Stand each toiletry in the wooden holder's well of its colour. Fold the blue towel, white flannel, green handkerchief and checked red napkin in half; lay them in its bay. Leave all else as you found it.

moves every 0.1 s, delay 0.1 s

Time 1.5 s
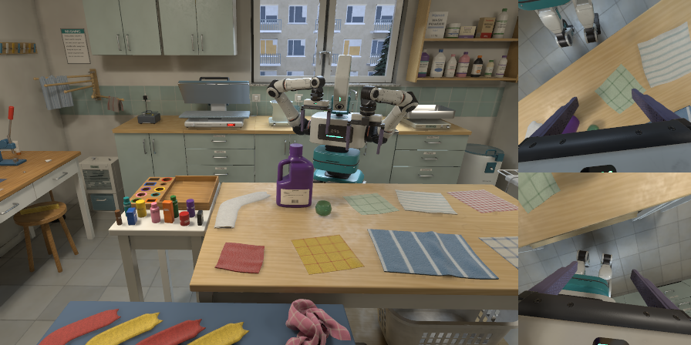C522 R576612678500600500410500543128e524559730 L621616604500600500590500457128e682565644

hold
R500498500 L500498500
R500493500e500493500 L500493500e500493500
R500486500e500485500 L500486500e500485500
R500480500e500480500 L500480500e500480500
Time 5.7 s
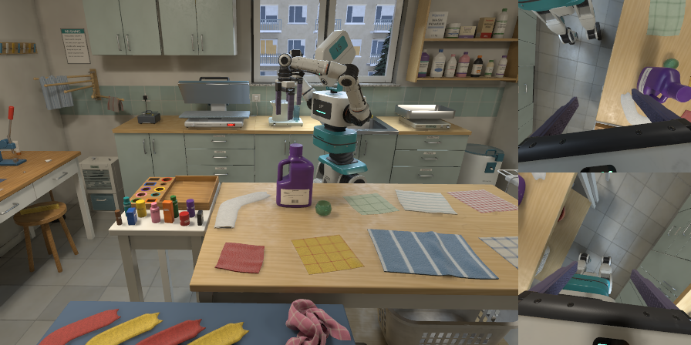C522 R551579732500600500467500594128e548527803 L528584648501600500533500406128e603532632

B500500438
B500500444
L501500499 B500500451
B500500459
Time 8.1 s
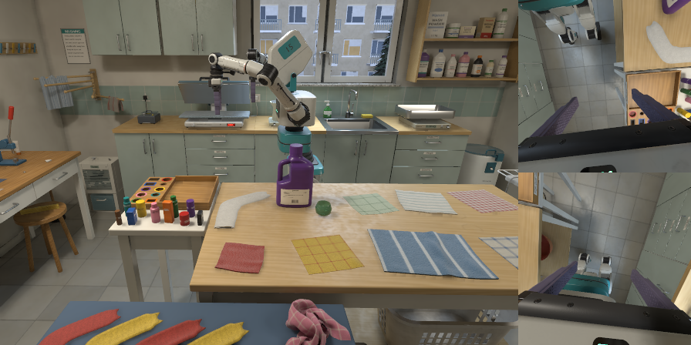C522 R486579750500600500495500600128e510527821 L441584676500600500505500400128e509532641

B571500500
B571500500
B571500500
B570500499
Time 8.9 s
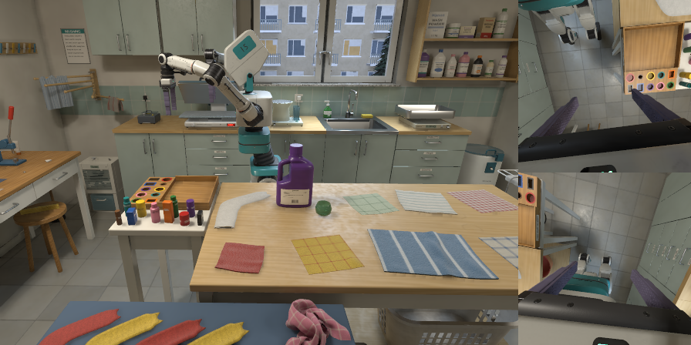C522 R424579747500600500496500600128e448527818 L379584673500600500505500400128e447532638

B556500500
B552500500
B547500500
B542500500
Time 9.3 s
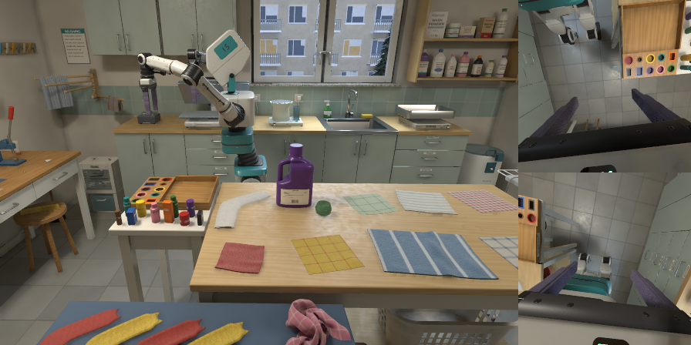C522 R399579746500600500496500600128e423527817 L354584672500600500505500400128e421532637

B537500500
B531500500
B525500500
B519500500
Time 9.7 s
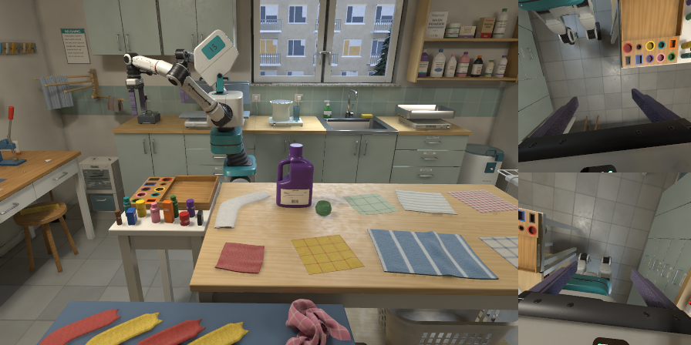C522 R383579746500600500496500600128e406527816 L338584671500600500505500400128e404532637

B513500500
B506500500
B504500504
B509500515
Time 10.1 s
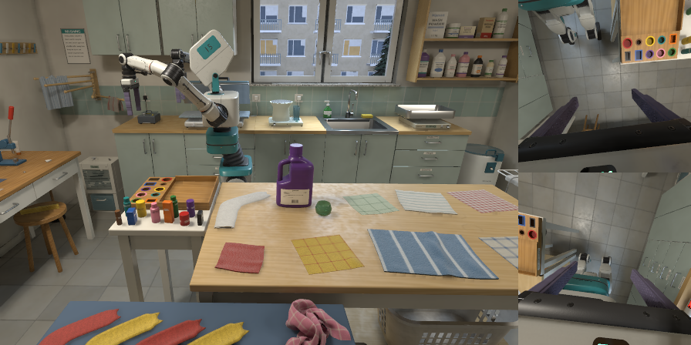C522 R378579745500600500496500600128e399527816 L333584671500600500505500400128e398532636

B519500531
L498502498 B528501545
R497501498 B536502556
B540502564
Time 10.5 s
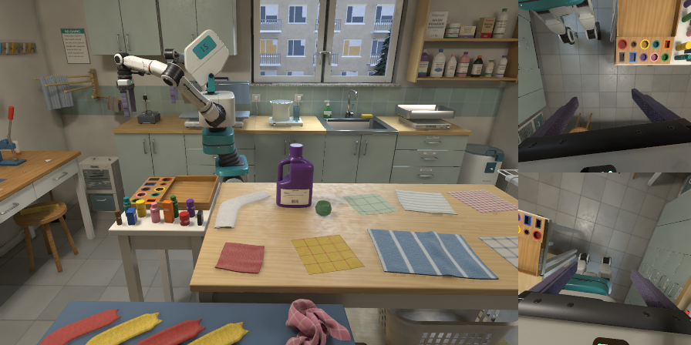C522 R368579737500600500485500599128e385527811 L331584658500600500515500401128e399532631

L500500499 B543503569
B543503569
L500500499 B541502566
B537502560
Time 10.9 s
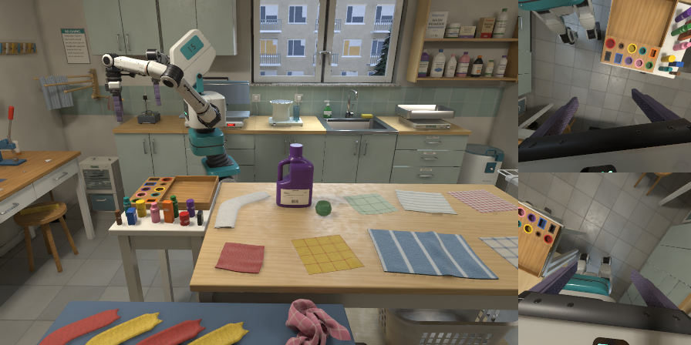C522 R349579715500600500464500593128e351527792 L330584630500600500536500407128e402532619

B531502551
B523501539
B514501525
L500499502 B506500510
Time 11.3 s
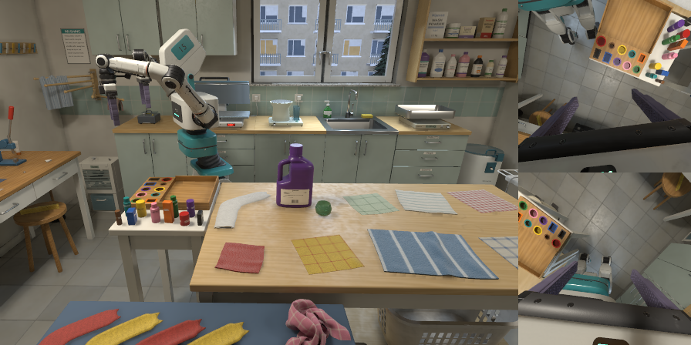C522 R339579699500600500451500587128e327527773 L333584612500600501549500413128e406532611

R501499502 L500499502
hold
L500500501
hold
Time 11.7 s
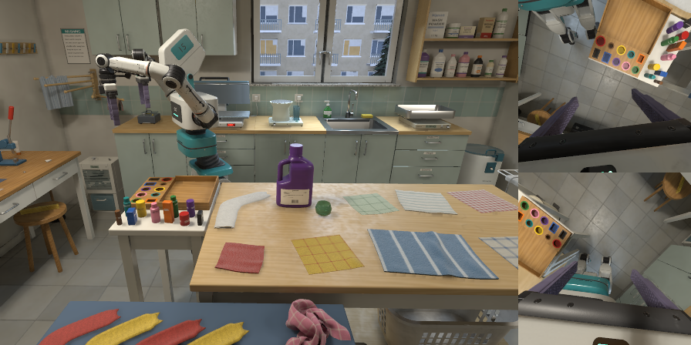C522 R339579699500600500451500587128e325527771 L333584612500600500550500413128e406532610

hold
hold
L502502498500498500500
L506505495500495500500
L510508491500492500500
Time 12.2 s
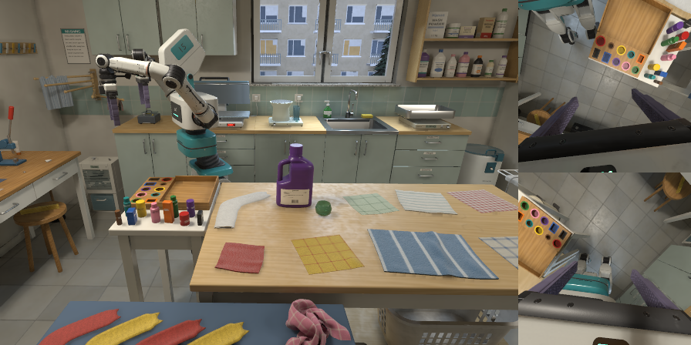C522 R339579698500600500451500587128e325527771 L333584611500600500551500414128e406532610

L514511487500489500500e515506487
L517514484500486500500e518510482
L519516482500484500500
L520516482500484500500
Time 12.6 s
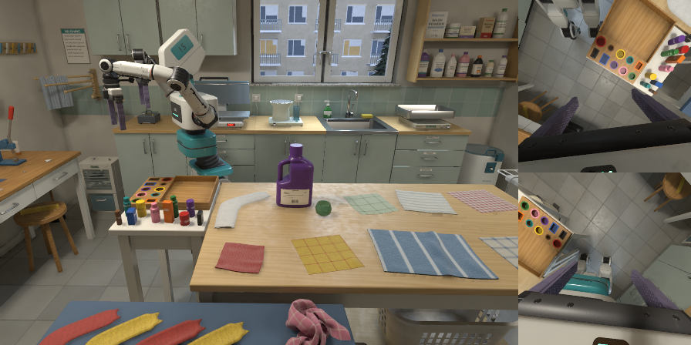C522 R339579698500600500451500587128e325527771 L339589606500600500564500423128e413535604

L521516482500484500500e521514483
L521516481500483500500
L520517481500483500500e519516485
L520516482500484500500e519517485
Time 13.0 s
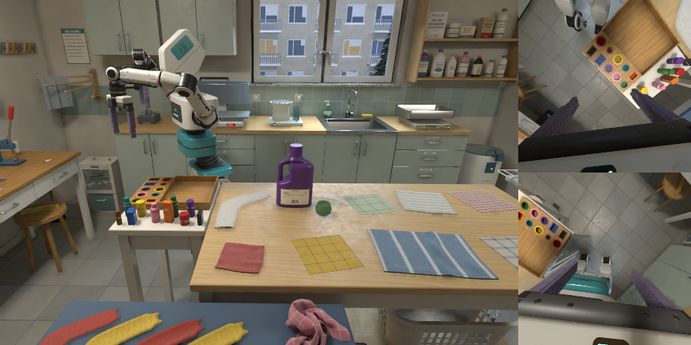C522 R339579698500600500451500587128e325527771 L348596598500600500582500443128e423540597

L520517482500484499500
L520516482500483500500
L520516482500483500500e519520488
L520516481500484500500
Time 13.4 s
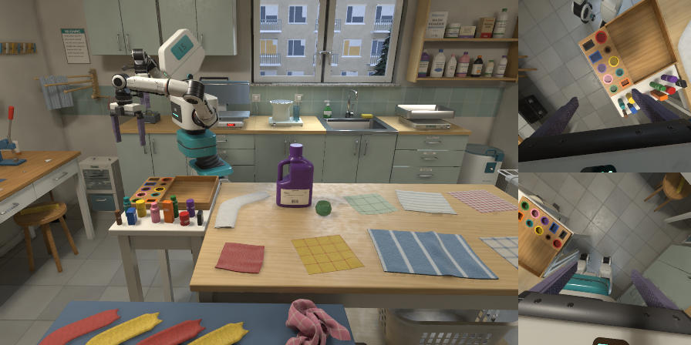C522 R339579698500600500451500587128e325527771 L357604590500600500594500466128e432547592

L520517481500484499500
L520516482500484499500e518520492
L520516483500484500500e518522492
L518515483500485500500
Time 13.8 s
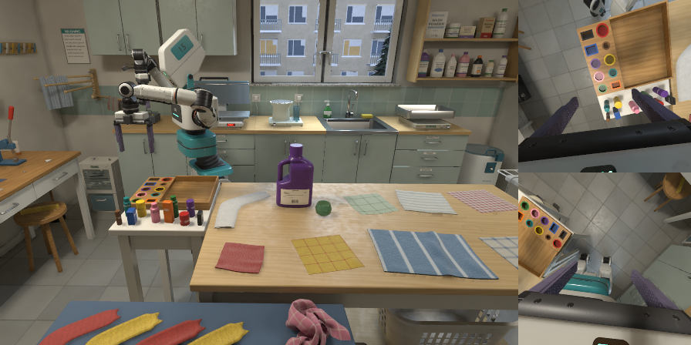C522 R339579698500600500451500587128e325527771 L366611582500600500600500490128e440556587

L515513485500487500500
L512510489500490500500
L510507491499492500500
L507505494499494499500
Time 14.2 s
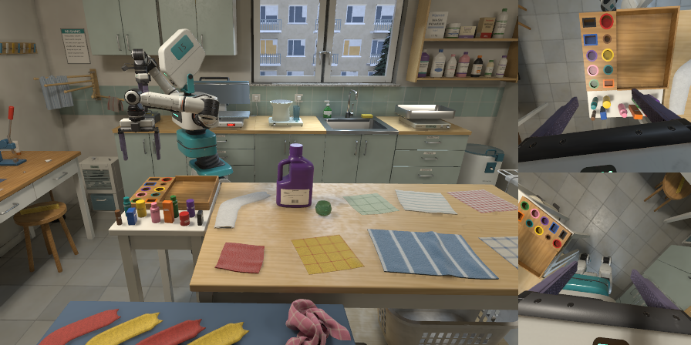C522 R339579698500600500451500587128e325527771 L373617575499600500599501511128e446563585

L505504496500497499500
hold
L500501499500499500500
L500500500
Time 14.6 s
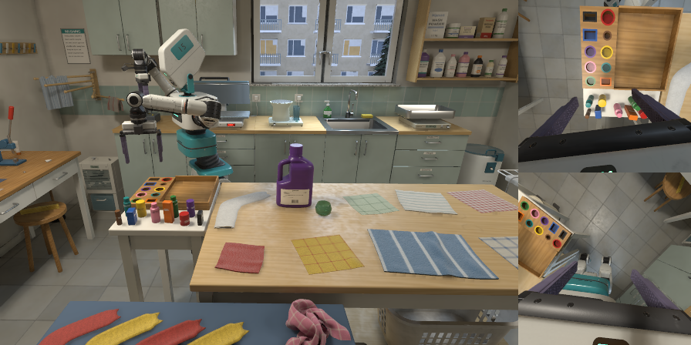C522 R339579698500600500451500587128e325527771 L375619573500600500599500516128e448565585

hold
hold
hold
L502501498500499500500
L504502496500496500492
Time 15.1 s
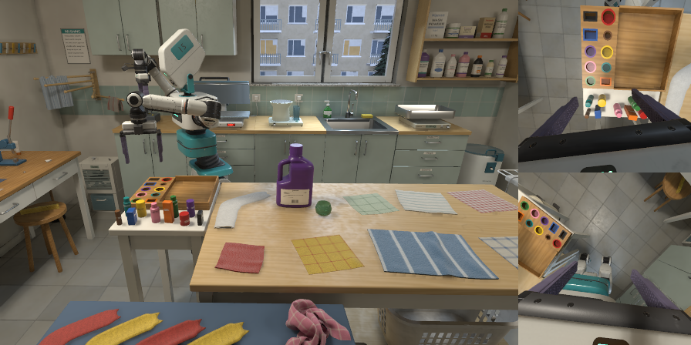C522 R339579698500600500451500587128e325527771 L375619573500600500598500517128e448565585

L508504493500492500500
L511506490500488500484
L514507488500486500500
L516508487500484500489
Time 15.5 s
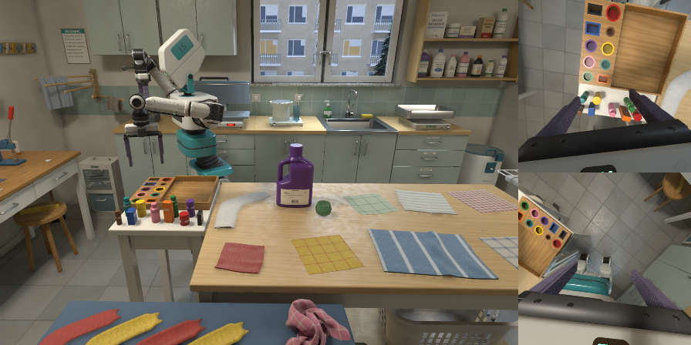C522 R339579698500600500451500587128e325527771 L379621569500600500595500531112e451567585

L517508486500483500500
L517508486500484500492
L516509486500484500500
L516509486500483500492
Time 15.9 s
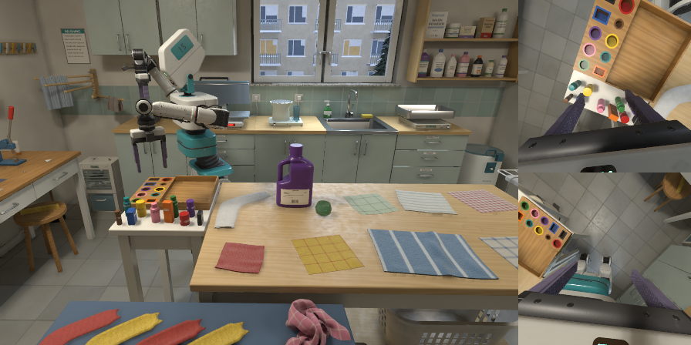C522 R339579698500600500451500587128e325527771 L387625563500600500584500554097e456573585

L516508486500483500500
L516508486500484500492
L516508486500484500500
L517508486500483500492
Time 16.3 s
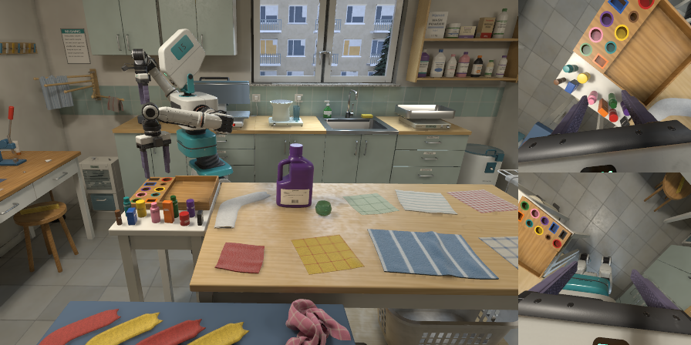C522 R339579698500600500451500587128e325527771 L394628557499600501567500574081e461579586

L517508486499483499500
L516508487499484499492
L516508487500484500500
L516508486500484500494
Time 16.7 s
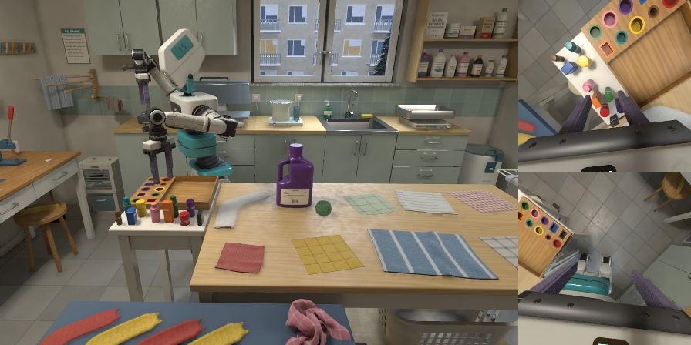C522 R339579698500600500451500587128e325527771 L401632551500600500546500589065e464583587

L514508487500486500500
L512507489500488500497
L510505492500490500500
L508504494499492500500
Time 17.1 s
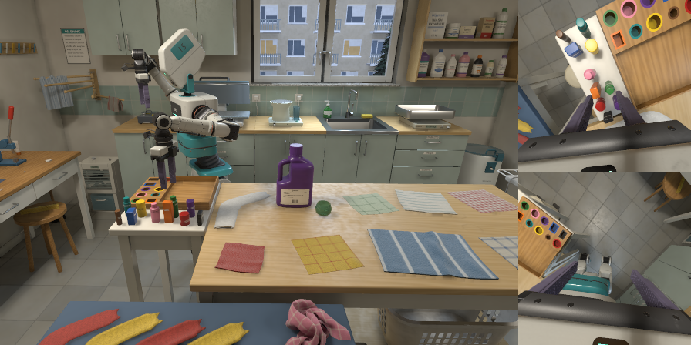C522 R339579698500600500451500587128e325527771 L408635546499600501527500596056e466587588

L506503495499494500500
L503502497500496500500
L501501498
hold
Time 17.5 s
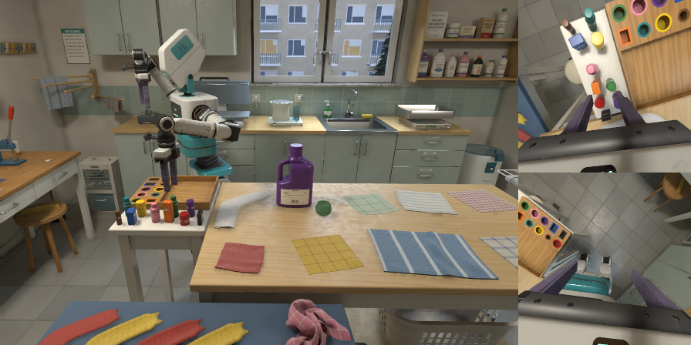C522 R339579698500600500451500587128e325527771 L410636544499600500518500598056e468588589

hold
L503502498500499500500
L507506495500497500497
L512512492500495499500
L516517489500494499500
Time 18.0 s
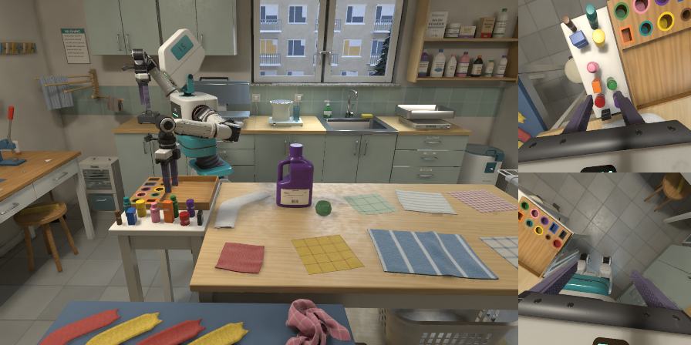C522 R339579698500600500451500587128e325527771 L411638543499600500516500599056e468589589

L518519487500493500500
L518518487500493500500
L516515489500494500500e507502503
L512513491499496500500
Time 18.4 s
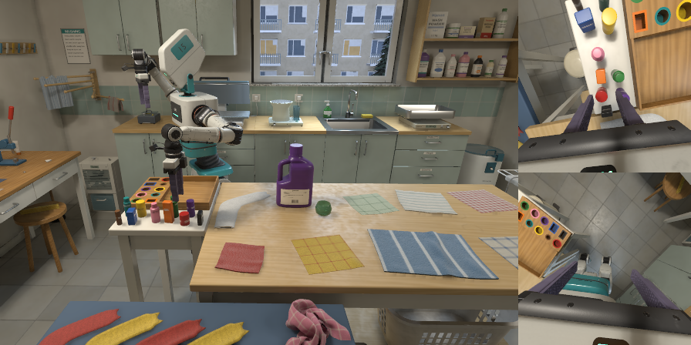C522 R339579698500600500451500587128e325527771 L419645538500600501506499600053e470592590

L508509494499497500500
L505505496500498500500
L503503498500499499500
hold
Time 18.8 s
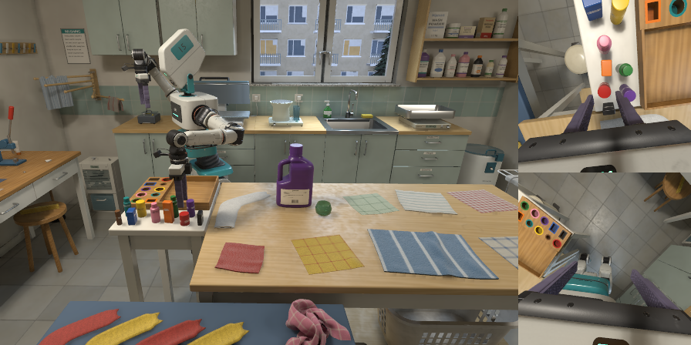C522 R339579698500600500451500587128e325527771 L423650535500600500501500600053e472592591

hold
L500504500
L500508500
L500514500
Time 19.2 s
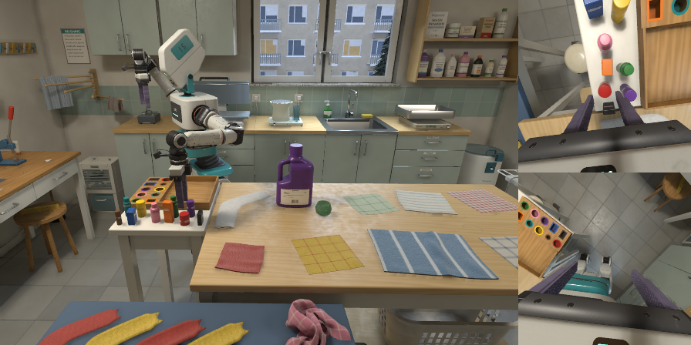C522 R339579698500600500451500587128e325527771 L423651535501600500501500600053e471592591

L500519500500500501500
L500521500
L500521500
L499518500
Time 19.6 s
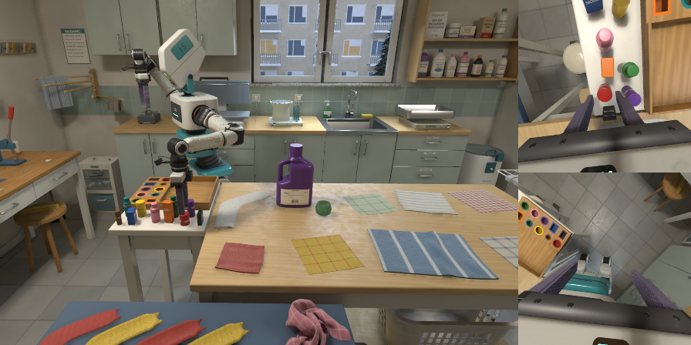C522 R339579698500600500451500587128e325527771 L423658535500600500501500600053e472593591

L499515500
L500511500
L500507500
L500503500
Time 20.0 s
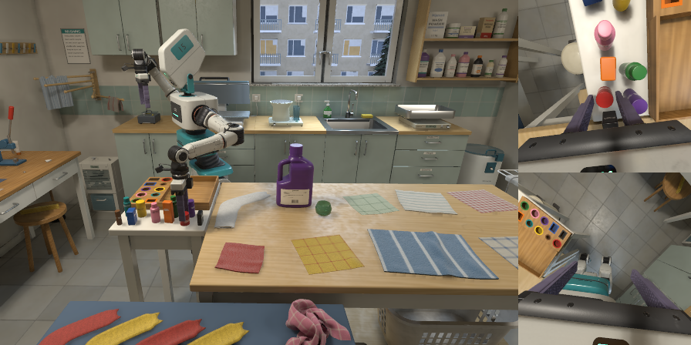C522 R339579698500600500451500587128e325527771 L423665535500600500501500600053e472593591

hold
hold
L500500500500500500496
hold
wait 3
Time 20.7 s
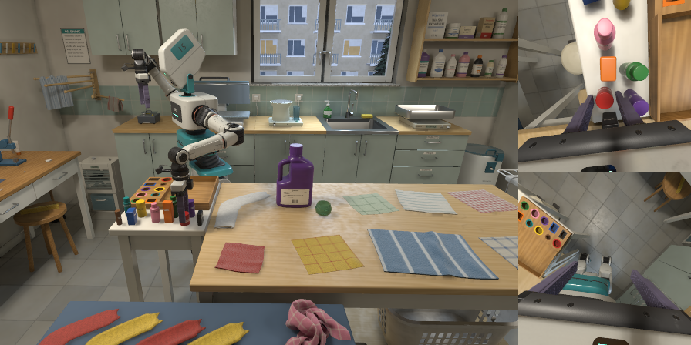C522 R339579698500600500451500587128e325527771 L423666535500600500501500600049e472593591

L500500500500500500496
hold
L500500500500500500496
hold
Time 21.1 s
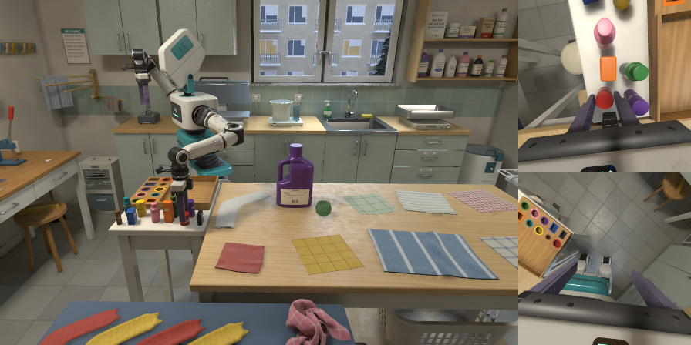C522 R339579698500600500451500587128e325527771 L423666535500600500501500600041e472593591

L500500500500500500496
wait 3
L500500500500500500496
hold
hold
L500495500
L500488500
L500478500
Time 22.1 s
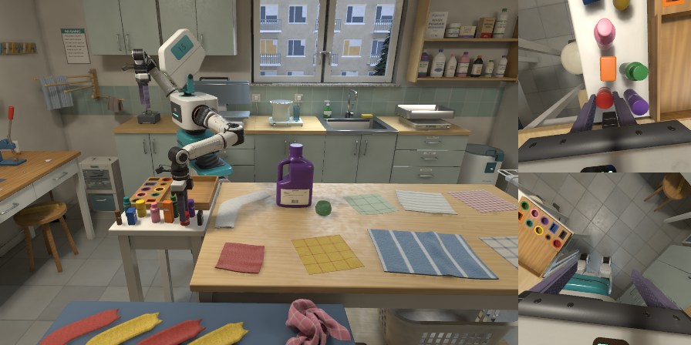C522 R339579698500600500451500587128e325527771 L423665535500600500501500600039e472593591

L500470500
L500464501
L500462503
L500467509
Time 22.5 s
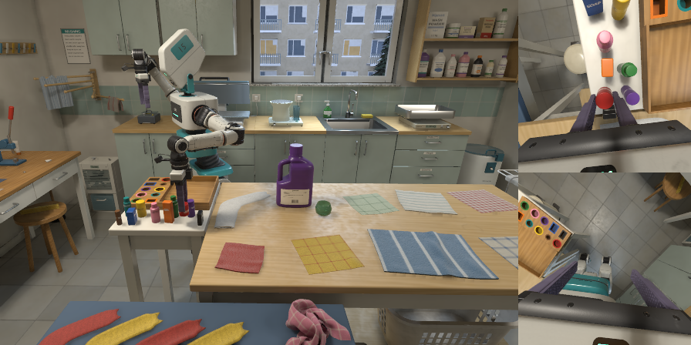C522 R339579698500600500451500587128e325527771 L423653535500600500501500600039e472592591

L500476517
L500488528
L500497537
L500501541
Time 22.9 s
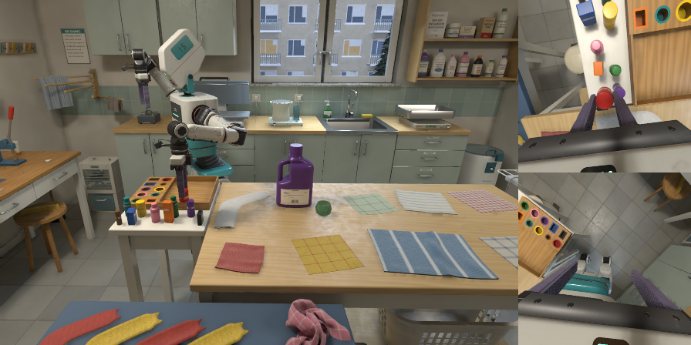C522 R339579698500600500451500587128e325527771 L423642542500600499501501600039e475594593

L498503542e517507514
L494504542e515499512
L490504540e512495509
L484505538
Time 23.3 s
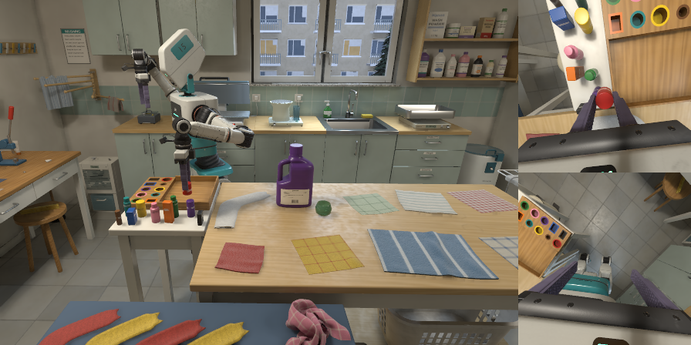C522 R339579698500600500451500587128e325527771 L422643560500600499501501600039e482597599

L478506536
L476506535
L476506535
L476506535
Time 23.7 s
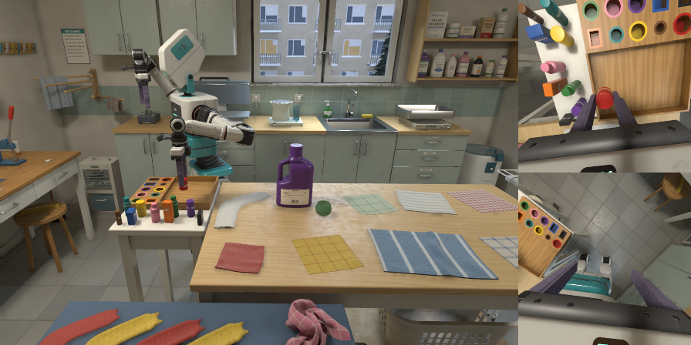C522 R339579698500600500451500587128e325527771 L413645576500600499501501600039e482595599

L476506535
L476506535
L476506535
L476505534
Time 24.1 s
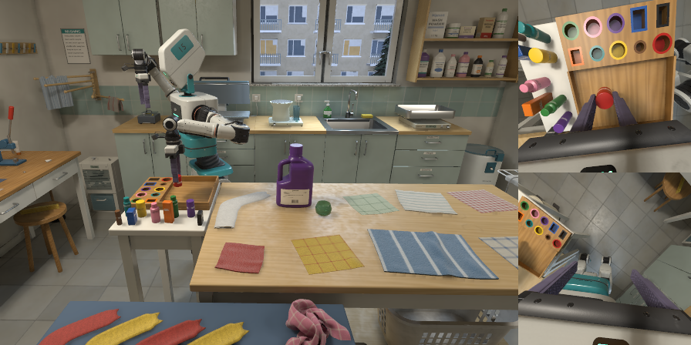C522 R339579698500600500451500587128e325527771 L403647592500600499501501600039e476592594

L477505534
L478504535
L478503536
L479501537e462484487
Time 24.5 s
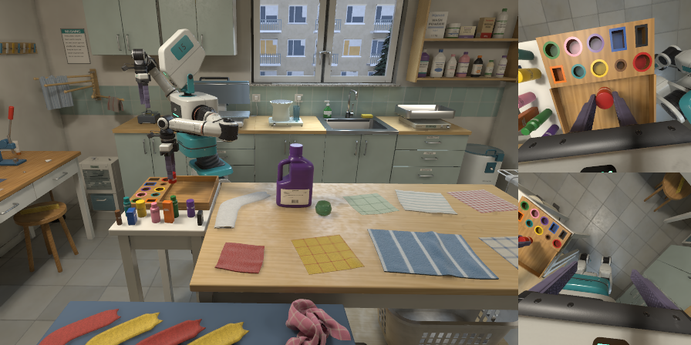C522 R339579698500600500451500587128e325527771 L392650607500600499501501600039e464587587

L479500537e460481488
L479499536
L481501536
L485504530
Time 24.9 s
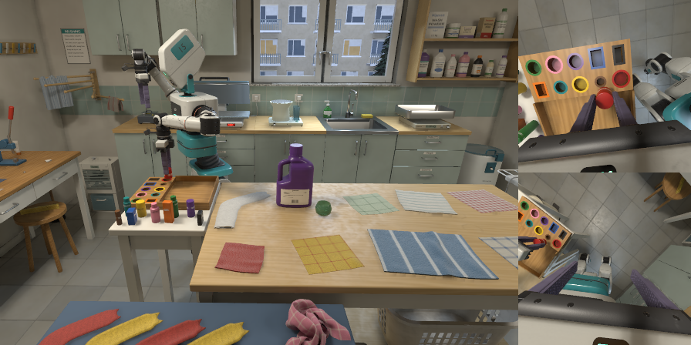C522 R339579698500600500451500587128e325527771 L383650624501600499501501600039e444579581

L489508522
L492511513
L496513507
L498512503
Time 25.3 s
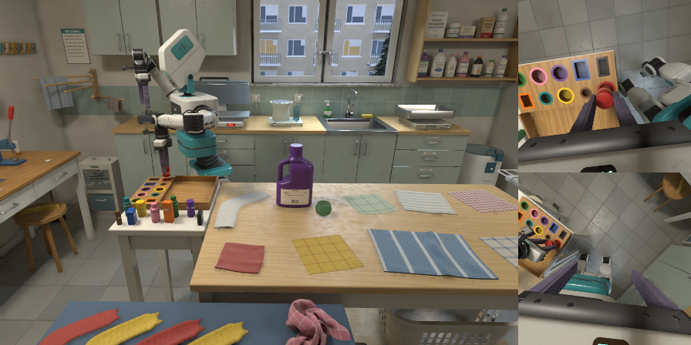C522 R339579698500600500451500587128e325527771 L378653634501600499501500600039e429577581

L500509500
L500504500
hold
hold
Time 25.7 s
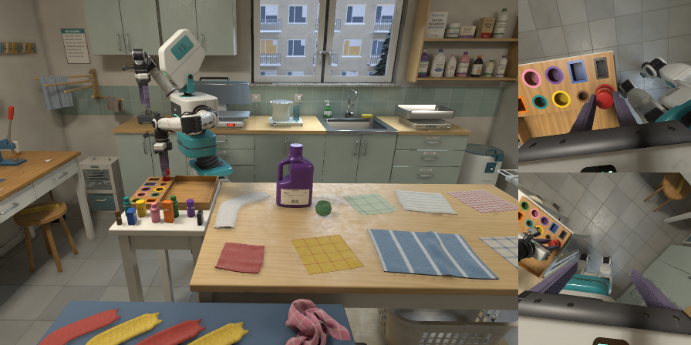C522 R339579698500600500451500587128e325527771 L377657635500600500501500600039e428579581

hold
L500501500
L501503500
L501504500
L501504499
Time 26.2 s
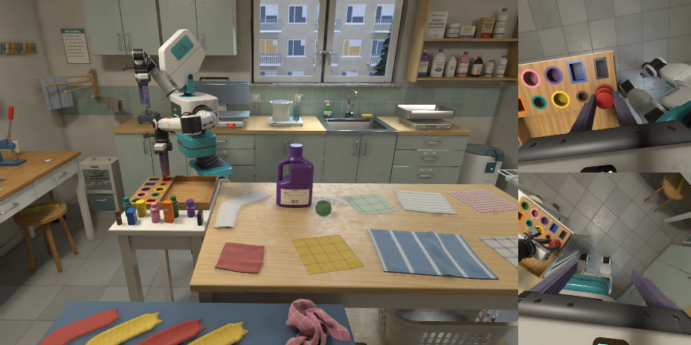C522 R339579698500600500451500587128e325527771 L377658635500600500501500600039e428579581

L500505499
L500505500
L500505500e499498500
L500505500
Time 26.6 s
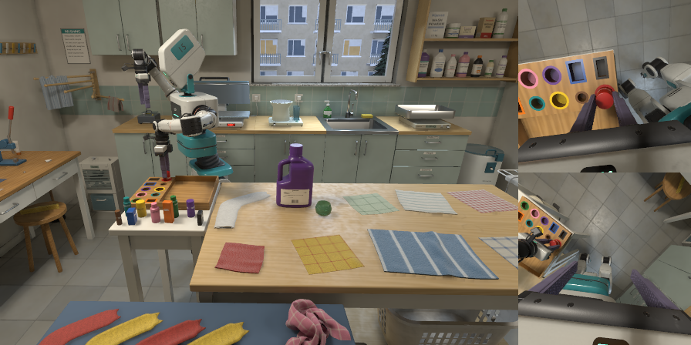C522 R339579698500600500451500587128e325527771 L378660635500600500501500600039e428580581

L499504500
L500504500
L500505500
L500505500
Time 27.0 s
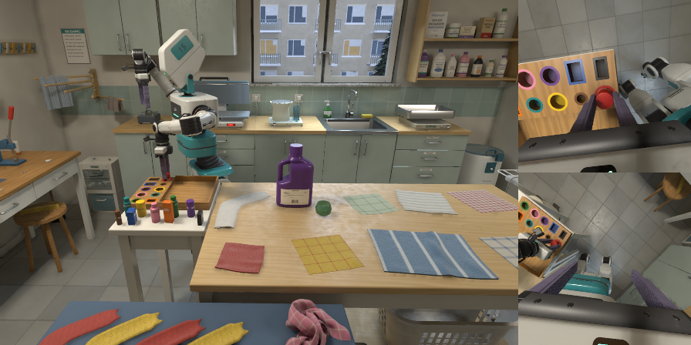C522 R339579698500600500451500587128e325527771 L377663635500600500501500600039e427580581

L500505500
L500504500
L500500500
hold
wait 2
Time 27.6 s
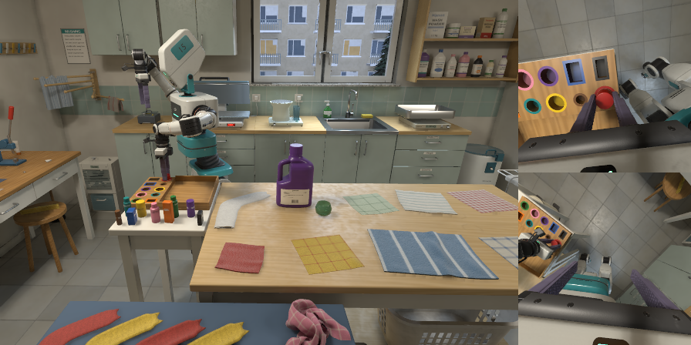C522 R339579698500600500451500587128e325527771 L377664635500600500501500600039e427581581

hold
hold
L500500500500500500510
L500500501500500500509
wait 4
